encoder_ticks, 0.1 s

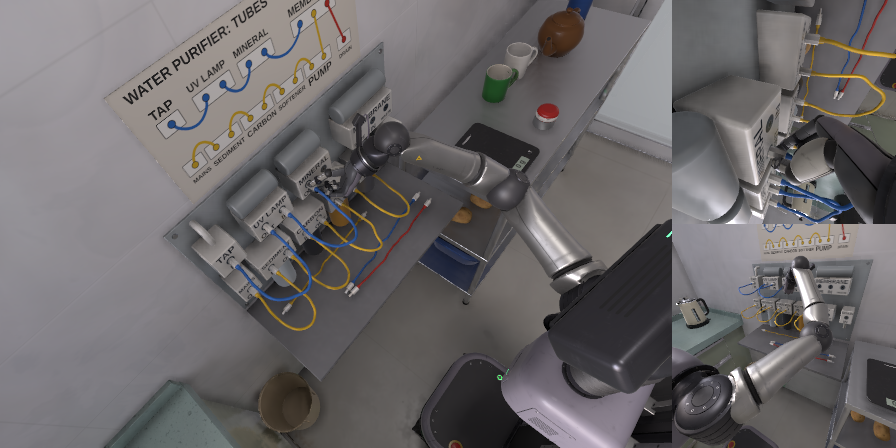R joints 96 30 121 71 94 70 -4, 647 -6 1142, 66 75 2, -7 8 -99, 0, tips 9 33 102, 13 51 107, 6 37 53, -9 37 47. Torso joints 666. Base. Camera 211 270 1786, 43 -31 -85, -75 -65 -15
3138,2384,3421,2850,3121,2846,2003,0,9,33,102,13,51,107,6,37,53,-9,37,47,666,0,0,2048

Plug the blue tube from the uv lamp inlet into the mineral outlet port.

3134,2396,3420,2877,3116,2840,2020,0,17,61,86,22,10,82,6,37,53,-9,37,47,667,0,0,2048
